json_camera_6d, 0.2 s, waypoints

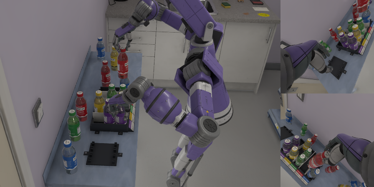R -91 -233 1585, -4 82 57, -97 10 -22, 24, tips 15 27 124, 24 65 125, 6 66 126, -10 42 56. L -88 94 1314, -3 81 58, 83 34 -44, 39, tips 15 -20 125, 24 -74 126, 6 -74 125, -10 -40 66. Base. Camera 1082, 3 -82 -58
{"right": {"position": [-0.091, -0.233, 1.585], "rotation": [0.235, 0.568, -0.789, -0.971, 0.101, -0.217], "gripper": 0.024, "thumb": [0.015, 0.027, 0.124], "index": [0.024, 0.065, 0.125], "middle": [0.006, 0.066, 0.126], "ring": [-0.010, 0.042, 0.056]}, "left": {"position": [-0.088, 0.094, 1.314], "rotation": [0.555, -0.468, 0.688, 0.831, 0.343, -0.438], "gripper": 0.039, "thumb": [0.015, -0.020, 0.125], "index": [0.024, -0.074, 0.126], "middle": [0.006, -0.074, 0.125], "ring": [-0.010, -0.040, 0.066]}, "base": [0.000, 0.000, 0.000]}

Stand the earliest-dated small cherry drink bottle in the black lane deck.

{"right": {"position": [-0.087, -0.187, 1.605], "rotation": [0.320, 0.554, -0.769, -0.947, 0.155, -0.282], "gripper": 0.009, "thumb": [0.015, 0.047, 0.118], "index": [0.023, 0.057, 0.123], "middle": [0.006, 0.055, 0.121], "ring": [-0.010, 0.042, 0.056]}, "left": {"position": [-0.088, 0.094, 1.315], "rotation": [0.555, -0.468, 0.688, 0.831, 0.343, -0.438], "gripper": 0.039, "thumb": [0.015, -0.020, 0.125], "index": [0.024, -0.074, 0.126], "middle": [0.006, -0.075, 0.125], "ring": [-0.010, -0.040, 0.066]}, "base": [0.000, 0.000, 0.000]}
